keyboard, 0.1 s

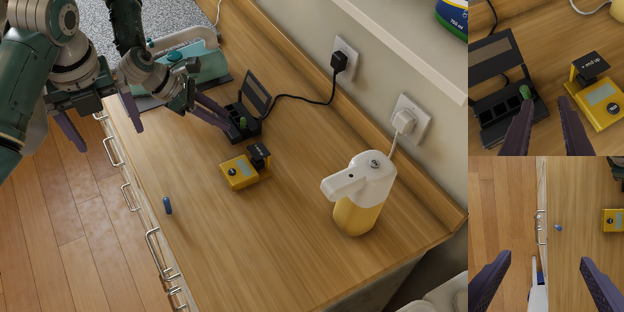R -202 491 441, 5 99 12, 93 -9 35, 80. L -34 686 655, 72 70 3, 4 0 -100, 28. Camera 774, -1 78 63, 100 2 0

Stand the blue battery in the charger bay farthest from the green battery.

L> a13 s16 e4 z12
